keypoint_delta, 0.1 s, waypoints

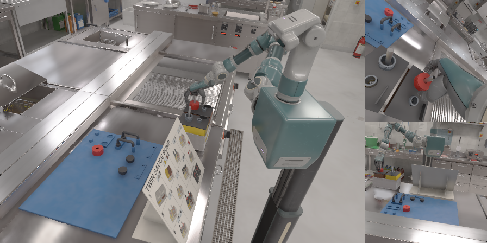R 122 716 1228, 1 100 -1, -96 1 29, 62, tips 15 8 124, 24 85 125, 7 85 125, -10 40 66, -22 39 59. Base. Camera 892, 5 57 82, 100 -8 0

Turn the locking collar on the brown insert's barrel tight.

R500500502507500509494500494t500500500i500500500m500500500r500500500l500500500 B500500500
